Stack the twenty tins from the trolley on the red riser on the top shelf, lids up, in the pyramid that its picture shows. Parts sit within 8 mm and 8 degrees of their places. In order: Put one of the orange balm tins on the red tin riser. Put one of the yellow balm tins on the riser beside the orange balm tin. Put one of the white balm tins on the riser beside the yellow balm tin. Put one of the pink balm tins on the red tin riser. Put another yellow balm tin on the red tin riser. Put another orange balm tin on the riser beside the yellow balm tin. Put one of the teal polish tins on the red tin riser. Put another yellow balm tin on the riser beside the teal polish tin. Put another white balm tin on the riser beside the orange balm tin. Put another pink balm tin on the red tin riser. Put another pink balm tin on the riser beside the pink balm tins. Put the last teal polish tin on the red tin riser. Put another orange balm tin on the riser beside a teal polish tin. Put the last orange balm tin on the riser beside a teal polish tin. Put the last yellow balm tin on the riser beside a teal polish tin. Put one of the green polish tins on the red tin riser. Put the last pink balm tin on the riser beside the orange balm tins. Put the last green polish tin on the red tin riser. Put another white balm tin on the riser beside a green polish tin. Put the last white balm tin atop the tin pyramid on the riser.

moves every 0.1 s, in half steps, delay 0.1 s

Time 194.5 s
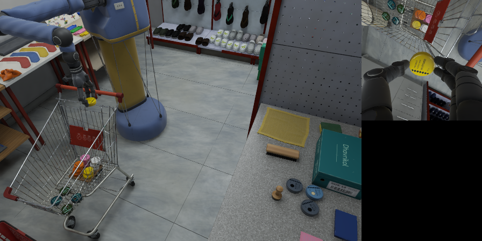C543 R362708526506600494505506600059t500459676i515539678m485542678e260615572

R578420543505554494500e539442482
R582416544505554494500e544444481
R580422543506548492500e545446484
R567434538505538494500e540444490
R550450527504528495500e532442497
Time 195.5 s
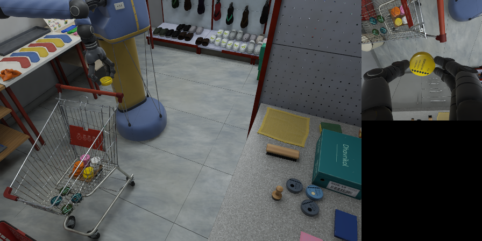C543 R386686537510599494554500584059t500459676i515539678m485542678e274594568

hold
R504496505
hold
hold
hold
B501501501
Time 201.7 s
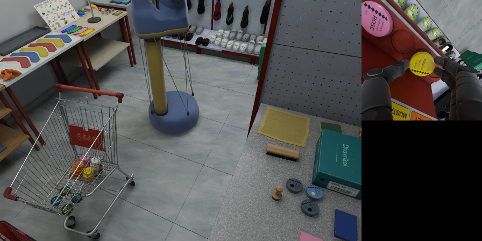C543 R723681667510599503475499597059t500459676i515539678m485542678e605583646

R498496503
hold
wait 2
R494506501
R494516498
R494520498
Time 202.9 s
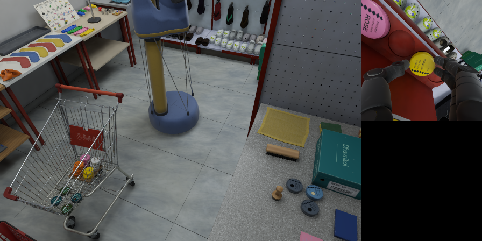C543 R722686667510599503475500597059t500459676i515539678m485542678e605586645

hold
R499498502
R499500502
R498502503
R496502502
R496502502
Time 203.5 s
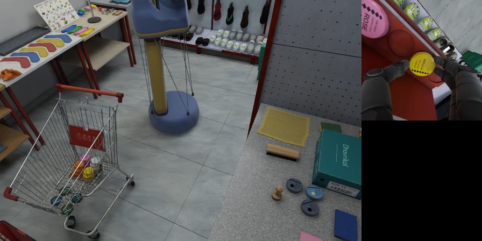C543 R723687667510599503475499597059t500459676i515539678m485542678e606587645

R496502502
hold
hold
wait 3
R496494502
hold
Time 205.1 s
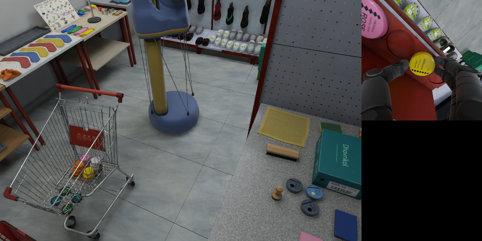C543 R723687667510599503475499597063t500457677i515541678m485544678e606587645

Rt500495500m500502500
Ri500504500m500501500
hold
hold
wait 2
R496480502
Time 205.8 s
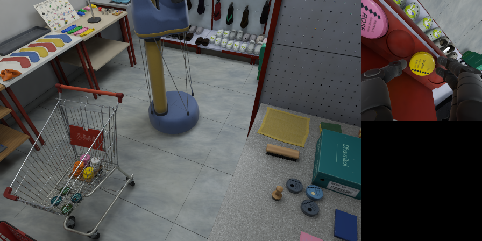C543 R723687667510599503475499597073t500452676i515547678m485547678e606587645

R493460502
R481440508e495476506
R465434516e485468494
R435440526e470466467
R408456533500500500500e454474438
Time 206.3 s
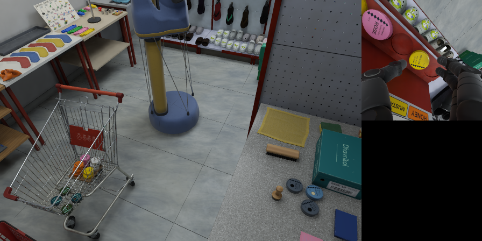C543 R716674670511599503475500597073t500452676i515547678m485547678e600578640

R390478527501500498500e446488419
R380498517e440504410
R377512508503500500500e440516410
R377518500503500500500e437524410
R379524494503500500500e438530416
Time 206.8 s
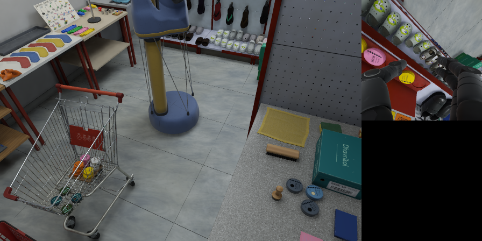C543 R686673675514599503475501597073t500452676i515547678m485547678e581578616

R379526492e437534420
R378528489503500500500e435536424
R381530488e434540428
R386530485502500501500e438542436
R396528485502500501500e440544440
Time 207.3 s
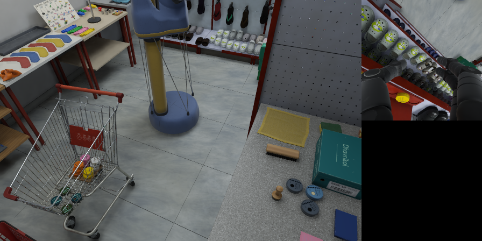C543 R655681672517599504475500597073t500452676i515547678m485547678e563587596

R414524488
R433520492
R461510496499500502500
hold
hold
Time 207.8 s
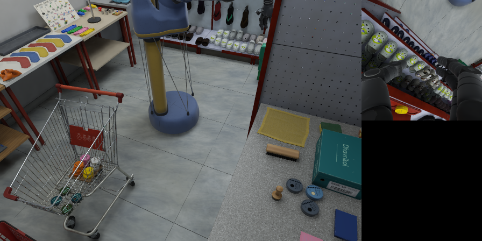C543 R641685670517598504475500597073t500452676i515547678m485547678e554593588

R498498503
hold
hold
B499499499
B496497493
B490494483
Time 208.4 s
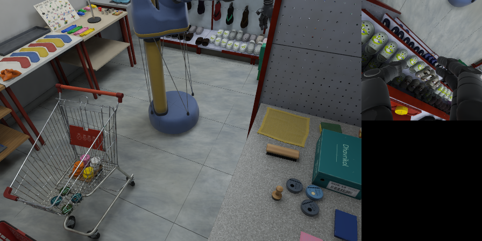C543 R640686669517599504476500597073t500452676i515547678m485547678e552593587

B485491474
B480489465
R494496501501500498500 B475486456
B470483449
R498496503 B465481442
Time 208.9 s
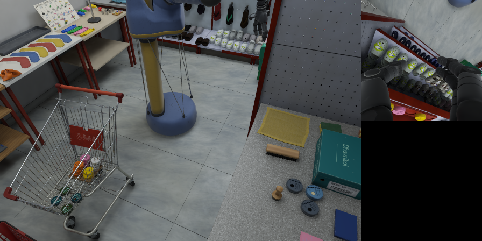C543 R621686644517599502486500599073t500452676i515547678m485547678e526593572

B461479435
B459477429
B455476424
B453476421
B452475419
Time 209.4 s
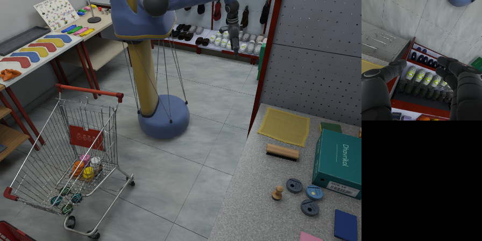C543 R561686590517598498513500599073t500452676i515547678m485547678e441593546

B450474416
B450474417
B451474417
B452475419
B454475421
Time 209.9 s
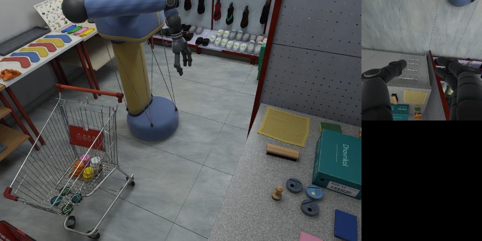C543 R479685551516598493543500590073t500452676i515547678m485547678e352593546

B456476425
B459478430
B461480436
B466482442
B470483448
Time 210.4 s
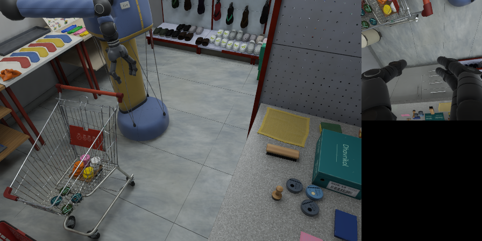C543 R402686540514598489565500576073t500452676i515547678m485547678e281593566

B474485456
B479488465
B485491474
B490494482
hold
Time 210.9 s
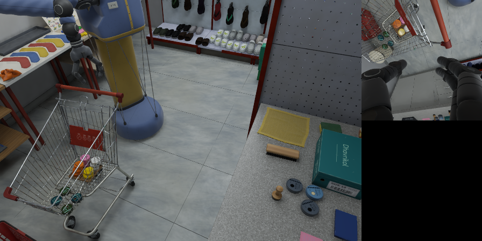C543 R362685542512598487575500567073t500452676i515547678m485547678e249593582

hold
hold
hold
hold
R480516493499494502500t500497500i500503500m500502500
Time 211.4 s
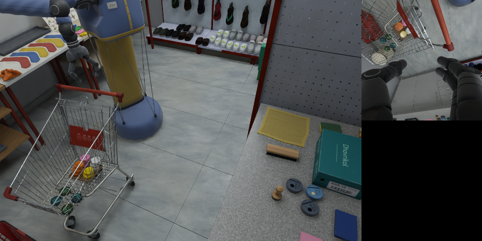C543 R361686542511598487575500566073t500452676i515547678m485547678e248593582

R467538480499486502500m500503500
R454560468498480503500
R444572461496474505500
R438582456496466505500e470542513
R436584455496462505500
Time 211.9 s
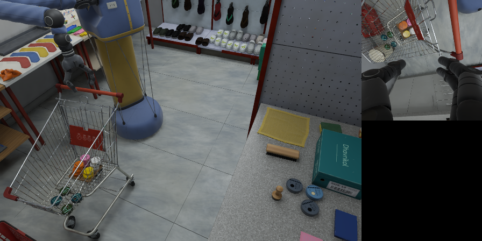C543 R351698535511599488565503576078t500449676i515549678m485550678e243601584

R435588454495460506500
R435590454494458508500
R436592455494456508500e486532505
R439592454495456506500e494526501
R442592457495454506500e500524497
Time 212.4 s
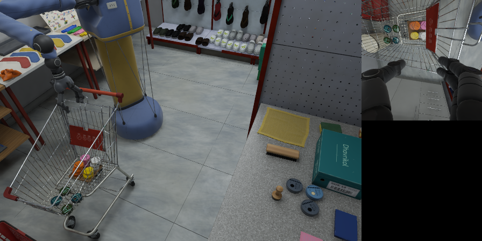C543 R332725521509599490527507596078t500449676i515550678m485550678e237611586

R444594458495454506500e505524494
R447598460495454506500e514518488
R452600464495452506500e524520481
R458604466495452506500e534520475
R464608471495454506500e543522470
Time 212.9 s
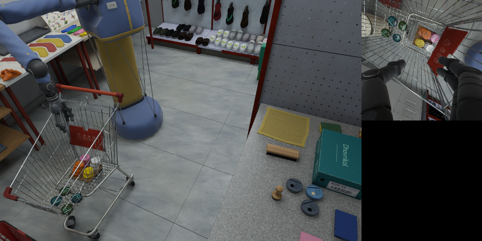C543 R319749511507599492488509599079t500449676i515550678m485550678e240615584

R472610477495456506500e551526466
R478612483496458505500e556532465
R483618490496460505500e563540462
R486618499496460505500e562546464
R489616512498464503500
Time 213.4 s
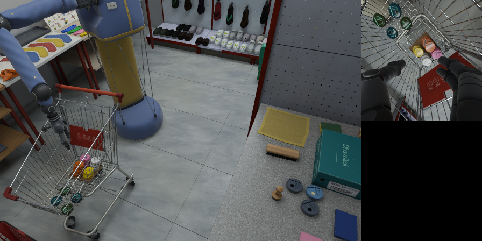C543 R310784505505600493447508584079t500449676i515550678m485550678e257624573

R489616524496468502500
R490614533497478500500e550562480
R492612537497488500500
R496604532
R496592525498498499500
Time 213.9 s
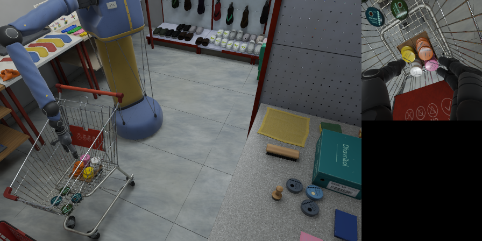C543 R307815511504600493430507571079t500449676i515550678m485550678e268639568

R499572514
R500552507e515560504
R502526504
hold
hold
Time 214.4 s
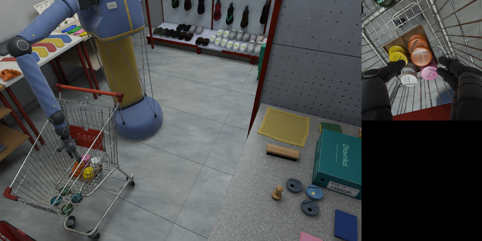C543 R306831513504600493429508570079t500449676i515550678m485550678e271650568

R500496503
hold
hold
R499496502
R496496499
hold
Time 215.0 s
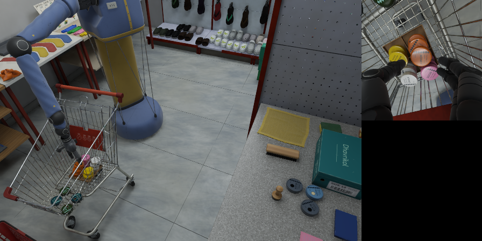C543 R306831513504600493429508570079t500449676i515550678m485550678e271650568

hold
hold
R503510500e508528503
R507524498500502500500e507546508
R505534496e511554508
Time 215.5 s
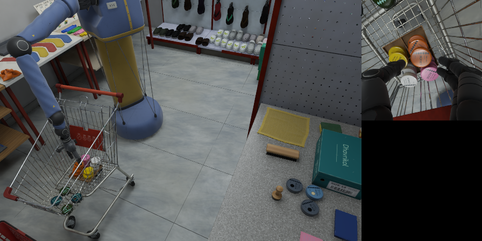C543 R306832513504600493429508570079t500449676i515550678m485550678e271654569

R504534495e511554508
R501526496e508546509
R498518499e507536508
R500508500e510524503
Re509516502
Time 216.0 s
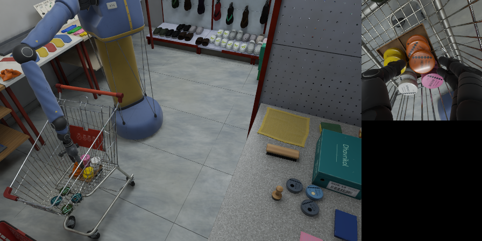C543 R306840511504600493430508571079t500449676i515550678m485550678e272662571

hold
hold
Rt500504500i500496500m500496500
Rt500505500i500495500m500495500
Rt500505500i500495500m500495500
Rt500505500i500495500m500495500
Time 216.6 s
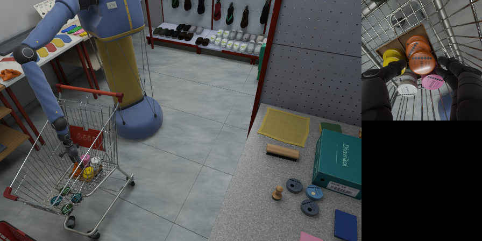C543 R306841511504600493430508571072t500452677i515546678m485547678e272662571

Rt500505500i500495500m500495500
Rt500505500i500495500m500495500
Rt500505500i500495500m500495500
Rt500499500i500500499m500495500
Rt500502500i500499500m500499500
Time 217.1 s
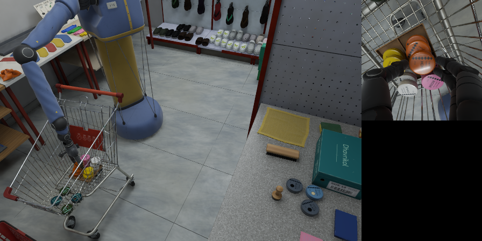C543 R306841511504600493430508571062t500457677i515542678m485541678e272662571

Rt500507499i500495499m500496499
Rt500513498i500492499m500493499
R499496502t500513497i500490498m500491498
R500492503t500513497i500489498m500490498
R501476506i500489499e486500505
R501456508t500512498e468490509
R500430510
R506408509
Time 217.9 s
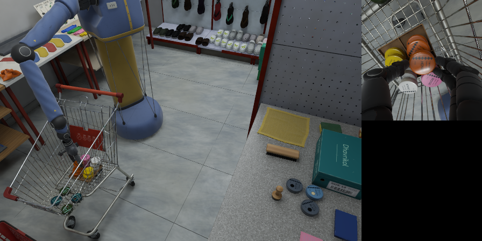C543 R306837512504600493430508571060t500459676i515541678m485540678e268660572

R508390496
R510378480502502501500
R511372468502508501500
R512370467501514498500
R515368474501524498500e474450508
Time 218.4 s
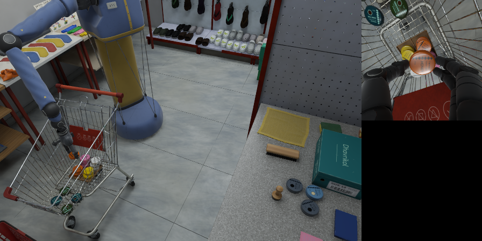C543 R309805508504600492433509573060t500459676i515541678m485540678e253641576

R515368484501532498500e477454508
R518364496504538498500e473456512
R520366510504542498500
R527366520502544497500
R530372527502546497500
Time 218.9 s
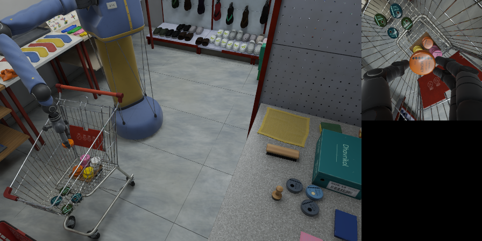C543 R313770506504600491459510591060t500459676i515541678m485540678e242630582

R538376533502548497500
R544382538505548496500e491474506
R542400537504542498500e500472500
R540418533504534498500e505472496
R539426532504532498500
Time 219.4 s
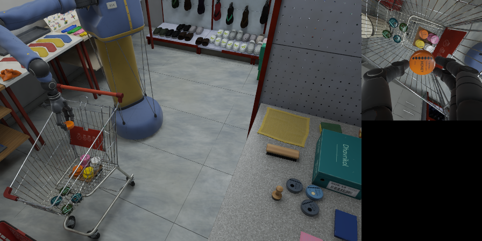C543 R323741514504599490499510600060t500459676i515541678m485540678e238623585

R546416539502536497500
R558402549502544497500
R566392555502548497500
R570394557505546496500
R561410548504538498500e529468482
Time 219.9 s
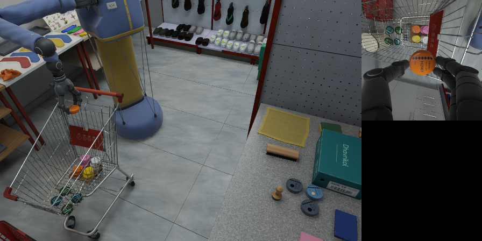C543 R335720524504599490532509594060t500459676i515541678m485540678e240619584

R552426541502530497500e528456486
R545434536502526497500e524444491
R546432539502526497500e529436492
R553424542501528498500e536432489
R555424544503526500500e540430490
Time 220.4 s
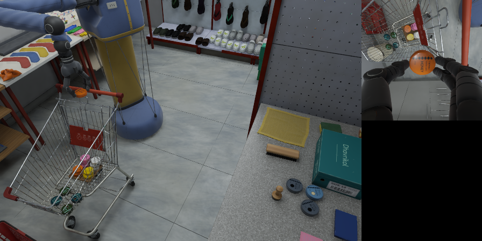C543 R350698535504599490560506580060t500459676i515541678m485540678e249602580

R549430542503522500500e535438494
R536446532501516498500e524456498
R518470519
hold
hold
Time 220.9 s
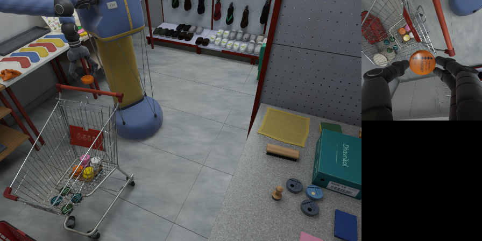C543 R360685542503599489571505570060t500459676i515541678m485540678e254592579

hold
hold
hold
R504496505
R504496505
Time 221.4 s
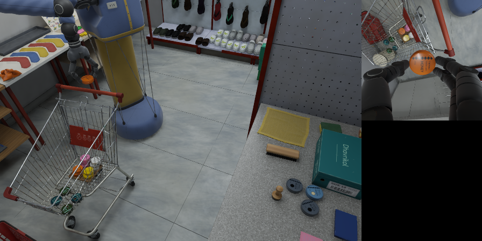C543 R360686542504599490571505570060t500459676i515541678m485540678e255592579

hold
hold
B501500501
B504503506
B509508516
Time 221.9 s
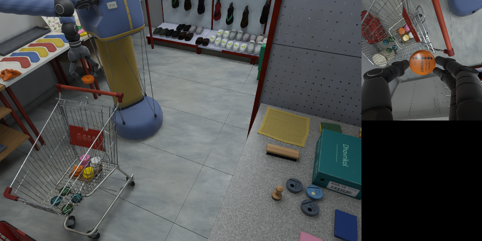C543 R361685542504599490571504570060t500459676i515541678m485540678e255592579

B516513526
B522518535
B527523544
B531527552
B535531560
